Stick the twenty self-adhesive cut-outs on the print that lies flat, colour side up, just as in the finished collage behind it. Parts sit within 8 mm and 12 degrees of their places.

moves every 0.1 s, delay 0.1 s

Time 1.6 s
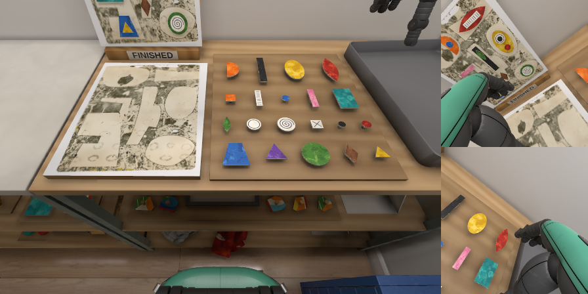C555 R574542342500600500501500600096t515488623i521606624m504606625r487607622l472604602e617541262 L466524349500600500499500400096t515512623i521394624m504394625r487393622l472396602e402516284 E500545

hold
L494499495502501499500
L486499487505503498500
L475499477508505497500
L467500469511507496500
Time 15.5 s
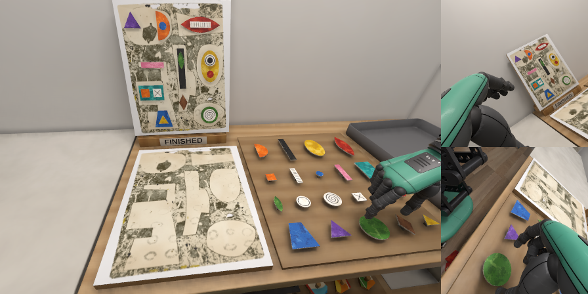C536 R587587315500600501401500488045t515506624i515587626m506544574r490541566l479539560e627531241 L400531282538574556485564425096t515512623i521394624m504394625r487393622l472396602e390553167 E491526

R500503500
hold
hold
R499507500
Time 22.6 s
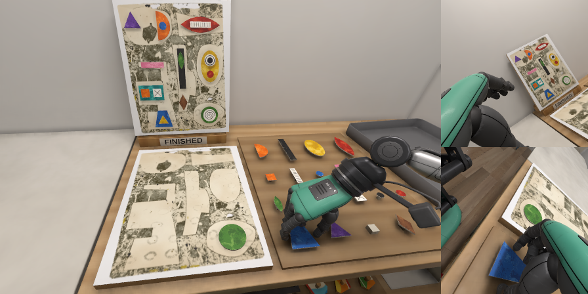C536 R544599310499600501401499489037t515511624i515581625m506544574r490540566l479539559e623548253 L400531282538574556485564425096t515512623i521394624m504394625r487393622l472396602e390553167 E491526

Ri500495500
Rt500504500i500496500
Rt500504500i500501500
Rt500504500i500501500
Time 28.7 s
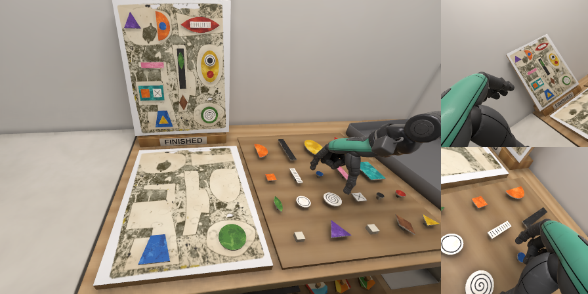C536 R575592347494600497450499587057t515497624i515595625m506544574r491540566l479539559e625543251 L400531282538574556485564425096t515512623i521394624m504394625r487393622l472396602e390553167 E491526

R551500521502516497500
R551500521501516497500
R549500520501516497500
R545500519501514497500
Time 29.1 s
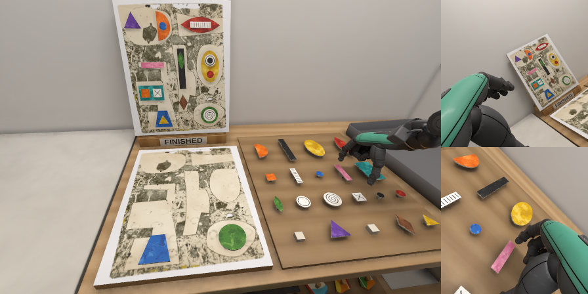C536 R597592356497600500472499596057t515497624i515595625m506544574r491540566l479539559e625543250 L400531282538574556485564425096t515512623i521394624m504394625r487393622l472396602e390553167 E491526

R537500516501511498500
R527500512500508498500
R516499507500505499500
R507499503
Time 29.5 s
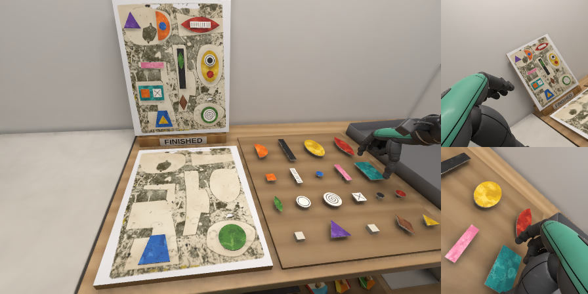C536 R611592362499600501486499599057t515497624i515595625m506544574r491540566l479539559e624546253 L400531282538574556485564425096t515512623i521394624m504394625r487393622l472396602e390553167 E491526

hold
hold
R499507500
R498515499500501499500
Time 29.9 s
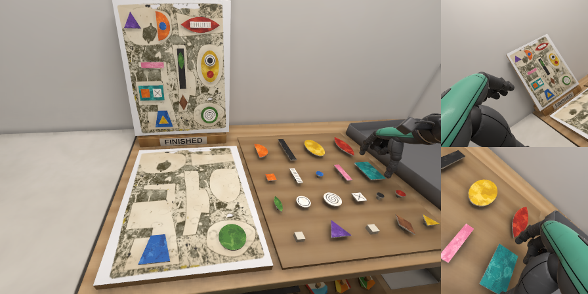C536 R613592362499600501487499599057t515497624i515595625m506544574r491540566l479539559e623547254 L400531282538574556485564425096t515512623i521394624m504394625r487393622l472396602e390553167 E491526

R499517499
R500514500
R500508500
hold
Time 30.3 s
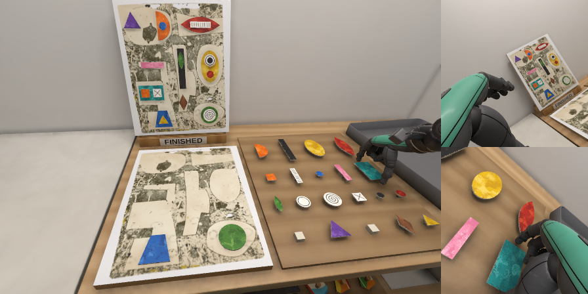C536 R612598362500600501488499599057t515497624i515595625m506544574r491540566l479539559e623548254 L400531282538574556485564425096t515512623i521394624m504394625r487393622l472396602e390553167 E491526

hold
Rt500503500i500497500
R500500500t500505500i500495500
Ri500495500
Rt500504500i500495500
Rt500504500i500495500
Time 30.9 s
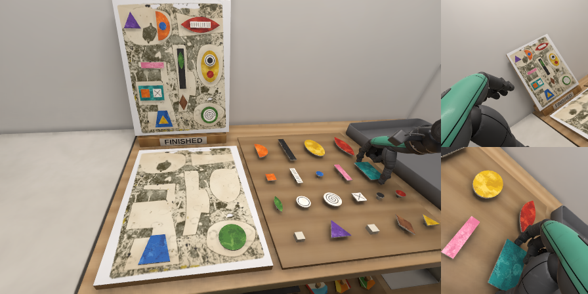C536 R612599362500600501488499599050t515502624i515590625m506544574r491540566l479539559e623548254 L400531282538574556485564425096t515512623i521394624m504394625r487393622l472396602e390553167 E491526

Rt500504500i500499500
Rt500502500i500497500
Rt500504500i500495500m500500498r500501498l500500498
Ri500494500m500500497r500500497
R500498500t500505500m500500497l500500497
R500495500m500500497r499500497
R498490499500499501500m500500497l500501498
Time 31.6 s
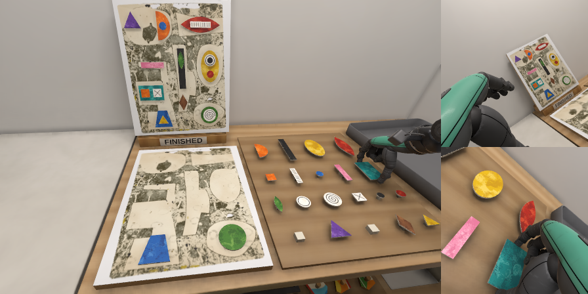C536 R612598362500600501488499599048t515503624i515589625m506544571r491540563l479539557e623548254 L400531282538574556485564425096t515512623i521394624m504394625r487393622l472396602e390553167 E491526

R493486498500497501500r500501498
R479486495500493501500
R465489491500489502500
R454494488499486503500
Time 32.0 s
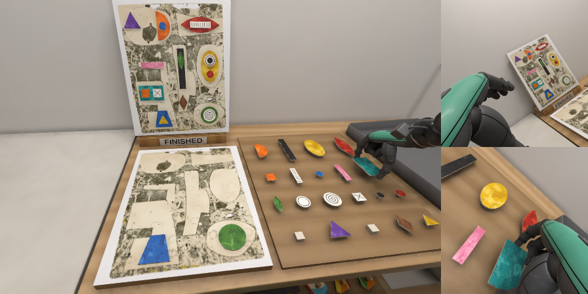C536 R606593360499600501481499598048t515503624i515589625m506544568r490541561l479540555e624547253 L400531282538574556485564425096t515512623i521394624m504394625r487393622l472396602e390553167 E491526

R448497487499484504500
R445499486498484504500e498502505
R445500486498484503500
R445499487498484503500
